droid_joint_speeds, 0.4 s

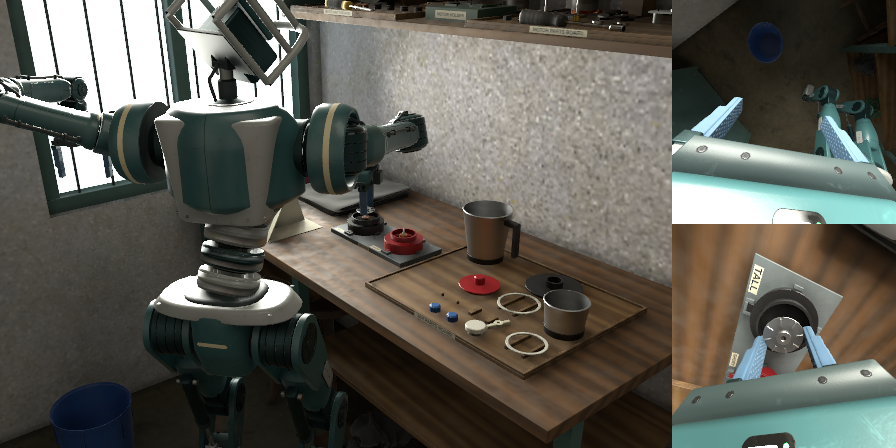R joints 83 20 -103 56 -87 74 -49, 590 -162 84, 0 0 -100, 100 -7 0, 52. L joints 56 131 -56 129 111 -82 13, 196 476 285, -1 0 -100, 17 -99 0, 110. Torso joints 397. Base. Camera -1211 -536 779, 90 23 -38, 24 -97 -3

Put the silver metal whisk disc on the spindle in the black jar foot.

[-0.04, -0.03, 0.01, -0.06, -0.02, -0.02, -0.59, 0.61, 0.00, 0.00, 0.00, 0.00, 0.00, 0.00, 0.00, 0.00, 0.000, 0.000, 0.000, 0.000]
